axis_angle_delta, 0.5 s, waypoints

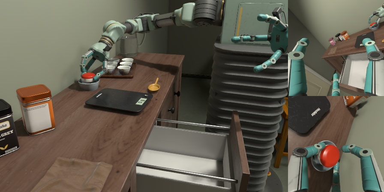R 356 -655 891, 73 -21 -66, 8 -92 38, 56, tips 0 -40 147, 22 13 143, -36 22 146. L 428 -39 1074, 52 -85 -7, -85 -52 -6, 142, tips 0 82 147, 71 -41 147, -71 -41 147. Camera 1231 -101 1211, -87 -30 -39, -32 95 0

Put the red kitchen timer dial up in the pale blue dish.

right position: 0.0 0.0 -0.1; rotation: -0.68 0.58 0.46 0.2; gripper: 7.0; thumb: 0.0 -0.8 0.0; index: 1.1 0.6 0.1; middle: -0.7 0.4 0.0
left position: 0.0 0.0 0.0; rotation: -0.72 -0.69 0.05 0.1
